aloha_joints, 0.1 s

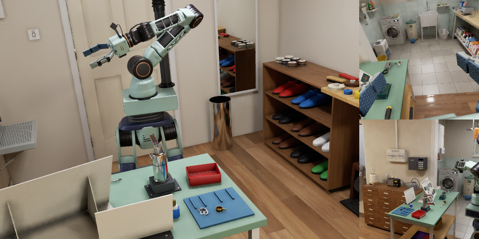R joints 76 -57 49 144 -29 32 -115, 276 -228 476, 17 -94 -29, -96 -22 16, 138. Torso joints 442. Base. Camera 1979 -68 838, -92 11 -37, 16 98 -8
[1.319, -0.998, 0.852, 2.514, -0.501, 0.554, -2.003, 1.00, 0.442, 0.000, 0.000, 0.000]

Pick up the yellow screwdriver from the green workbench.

[1.321, -0.996, 0.853, 2.513, -0.501, 0.553, -2.002, 1.00, 0.442, 0.016, -0.028, 0.037]
